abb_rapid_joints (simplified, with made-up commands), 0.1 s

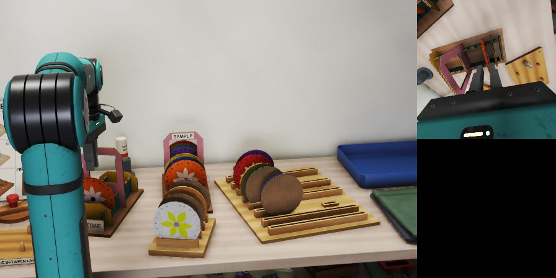R joints -2 -3 104 0 78 -71, 626 16 165, 0 0 -100, -96 29 0, 14. Camera -861 -190 716, 95 -6 -32, -7 -100 -3
MoveAbsJ [-1.7,-2.7,104.2,-0.1,78.4,-71.3], v10, fine, tool0;
g_MoveTo 14.1;

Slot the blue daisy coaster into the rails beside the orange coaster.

MoveAbsJ [2.7,-2.9,104.0,-0.1,78.9,-62.2], v200, fine, tool0;
g_MoveTo 22.1;
